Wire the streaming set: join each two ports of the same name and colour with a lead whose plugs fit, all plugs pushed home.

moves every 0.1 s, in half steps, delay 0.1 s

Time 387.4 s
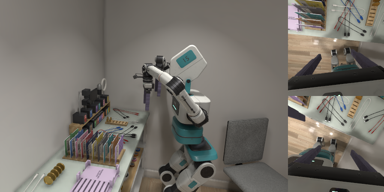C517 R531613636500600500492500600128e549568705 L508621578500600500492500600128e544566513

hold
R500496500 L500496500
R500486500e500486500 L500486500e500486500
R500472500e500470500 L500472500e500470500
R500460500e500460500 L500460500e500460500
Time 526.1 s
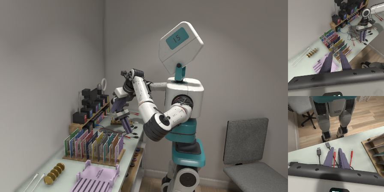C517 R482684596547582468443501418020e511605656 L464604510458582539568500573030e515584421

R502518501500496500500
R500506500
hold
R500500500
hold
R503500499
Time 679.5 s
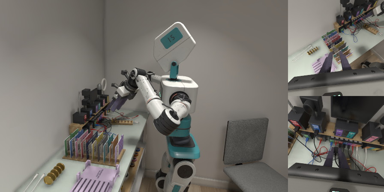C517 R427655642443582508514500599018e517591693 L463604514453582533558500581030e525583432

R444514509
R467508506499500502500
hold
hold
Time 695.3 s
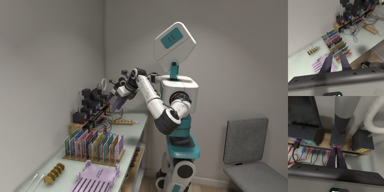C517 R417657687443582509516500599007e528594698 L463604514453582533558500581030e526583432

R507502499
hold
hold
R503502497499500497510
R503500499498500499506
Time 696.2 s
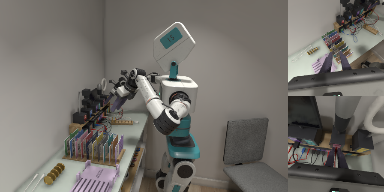C517 R419655687443581509516500599013e532593699 L463604514453582533558500581030e526583432

R549452477499504497500
R551450463499508497507
R546446448499510497500
R542442438500510496514
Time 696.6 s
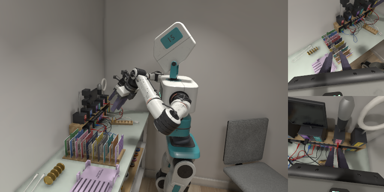C517 R430644680443582511520500598013e538591701 L463604514453582533558500581030e526583432

R534442432500510496500
R524444428500512496516
R520448424499512497500e451482483
R517450420499510497500
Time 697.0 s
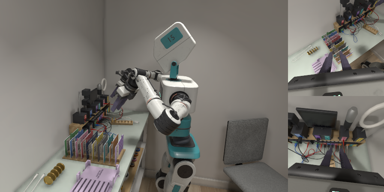C517 R436632667446583515527500596029e533589699 L463604514453582533558500581030e526583432

R515452419499510497500
R510458415499512497500
R507472414499512497500
R502488414499510497500
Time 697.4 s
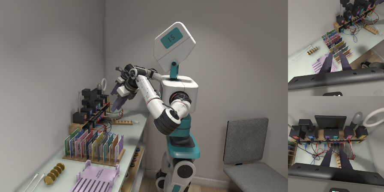C517 R440622649449584519535500593029e519585693 L463604514453582533558500581030e526583432

R498518428499508497500e437492453
R494542443499508497500e454502465
R493544466
R496536485
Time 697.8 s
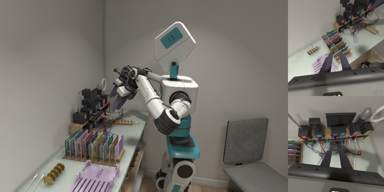C517 R439625633452585523542500591029e505583684 L463604514453582533558500581030e526583432

R498520495
hold
R500500500
hold
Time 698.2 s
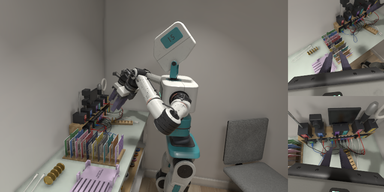C517 R439629631452585523543500590029e503585682 L463604514453582533558500581030e526583432

hold
B500500504
B500500510
B499500518
B499500525
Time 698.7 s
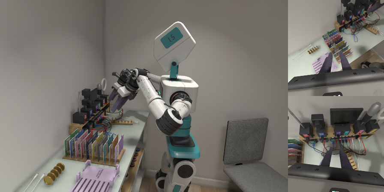C517 R437629628452585521541500591029e502585682 L464604512453582532557500582030e528583432

R501500498 B498500532
L501500498 B498500538
B498500545
B498500551
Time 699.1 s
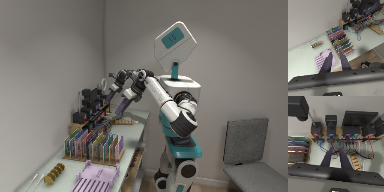C517 R432630612449585515529500596029e488585672 L472604499449582526546500589030e547583428

R499500497 B498500556
B497500561
L501500498 B497500566
B497499571
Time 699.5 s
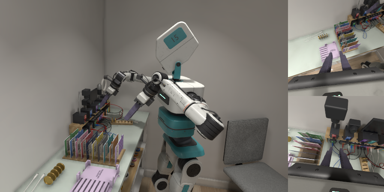C517 R427630589448585507513500599029e475585660 L485604485445582518531500595030e566583426

B497499574
B497500577
B496500579
R501498498 B496500581
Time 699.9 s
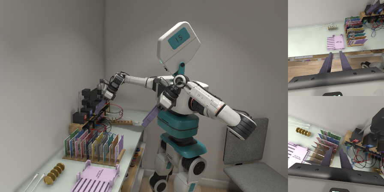C517 R426630556448585495490500600029e457585637 L507604468443582505509500600030e599583430

B496500582
B497500582
B497499582
B497499581
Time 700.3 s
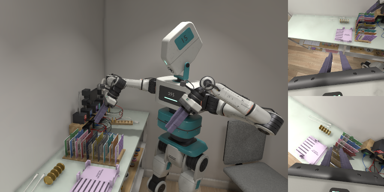C517 R434629521450585482465500594029e444585607 L535604456443582490483500599030e633583442

B496500580
B496500578
B497500575
B497500571
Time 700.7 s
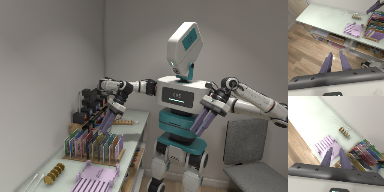C517 R450629491456585470444500583029e439585576 L564604452447582477460500592030e663583463

B497500567
B497500562
B498500558
B498500552
